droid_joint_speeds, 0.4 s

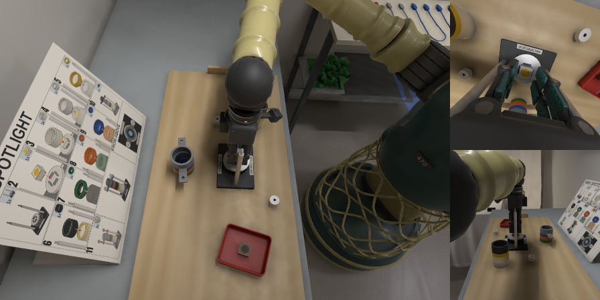R joints 120 47 72 107 -69 -88 -96, 702 -199 93, 0 1 -100, 47 88 1, 36. Torso joints 414. Camera 895 86 655, -25 -46 -85, -91 41 5

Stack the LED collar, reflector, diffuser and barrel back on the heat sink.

[0.21, -0.07, 0.11, -0.20, 0.22, -0.26, -0.07, 0.68, 0.000]
